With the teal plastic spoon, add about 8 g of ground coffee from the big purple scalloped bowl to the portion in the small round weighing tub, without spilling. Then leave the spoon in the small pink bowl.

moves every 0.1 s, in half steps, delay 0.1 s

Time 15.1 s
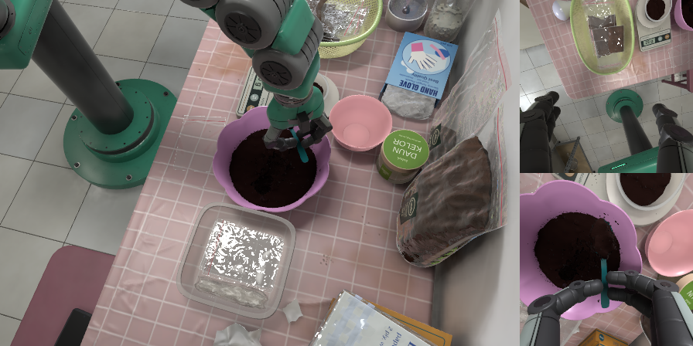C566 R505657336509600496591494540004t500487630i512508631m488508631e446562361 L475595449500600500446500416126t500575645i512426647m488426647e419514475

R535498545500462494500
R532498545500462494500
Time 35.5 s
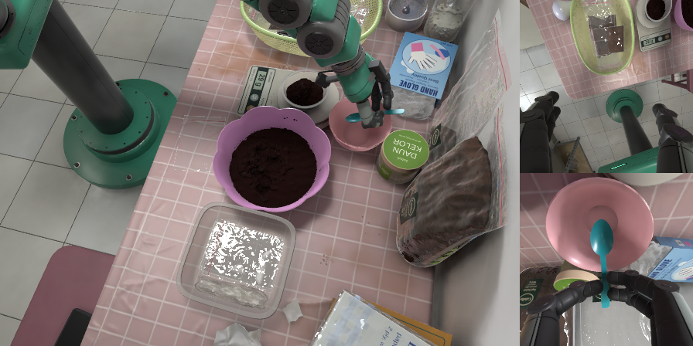C566 R544666351550585484528501596004t500487630i512508630m488508631e455577377 L475595449500600500446500416126t500575645i512426647m488426647e419514475

R496534502
R497524500501500501500
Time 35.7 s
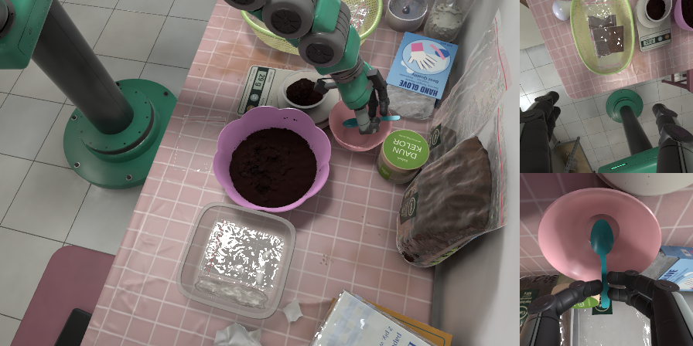C566 R543670352549586485528501596004t500487630i512508630m488508631e456580377 L475595449500600500446500416126t500575645i512426647m488426647e419514475

R497516500
R499510501
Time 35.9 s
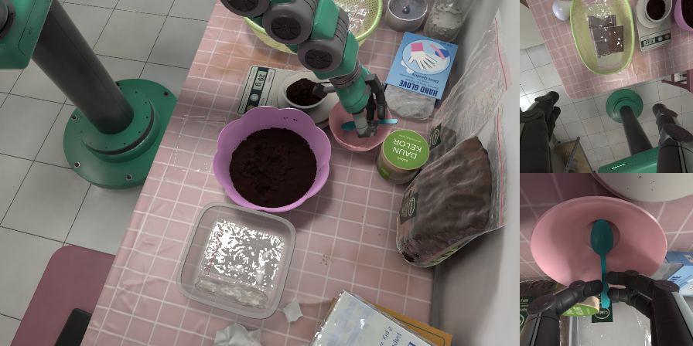C566 R543672352549586485528501596004t500487630i512508630m488508631e456581377 L475595449500600500446500416126t500575645i512426647m488426647e419514475

R500504500
hold
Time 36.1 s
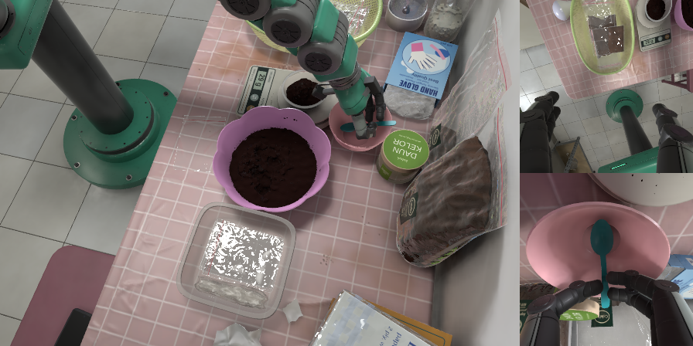C566 R543673352549586485528501596004t500487630i512508630m488508631e456581377 L475595449500600500446500416126t500575645i512426647m488426647e419514476

hold
hold
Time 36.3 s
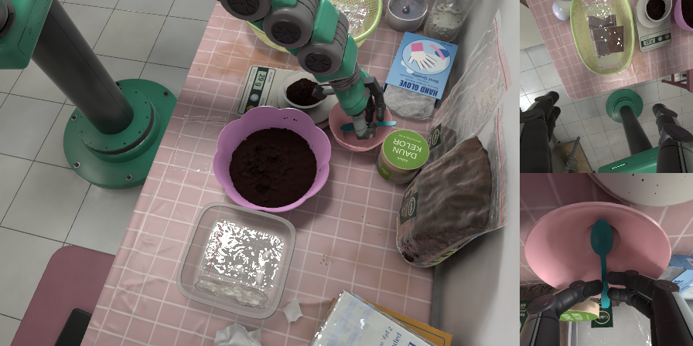C566 R543673352549586485528501596004t500487630i512508630m488508631e456581376 L475595449500600500446500416126t500575645i512426647m488426647e419514475

Rt500501499i500499499m500499499
Rt500499500i500499500m500499500
Ri500501500m500501500
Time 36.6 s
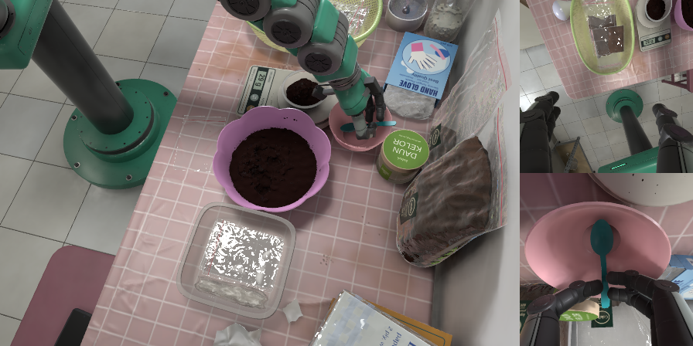C566 R543673352549586485528501596004t500487629i512508630m488508631e456581376 L475595449500600500446500416126t500575645i512426647m488426647e419514475

Rt500498500i500502500m500502500
Rt500497500i500503500m500503500
